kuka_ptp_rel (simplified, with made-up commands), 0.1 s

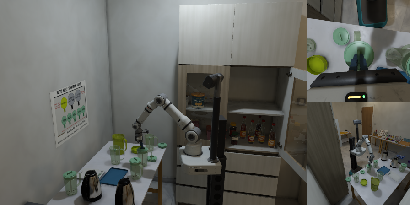R joints 28 43 101 -8 47 -20, 499 -254 195, -21 0 -98, 3 100 -1, 7. Torso joints 600. Base. Camera 434 1971 1255, -2 -96 -27, -100 2 -1

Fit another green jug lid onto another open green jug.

PTP_REL {A1 0.01, A2 0.82, A3 -0.34, A4 -0.05, A5 -0.39, A6 0.07}
GRIP(0.0)
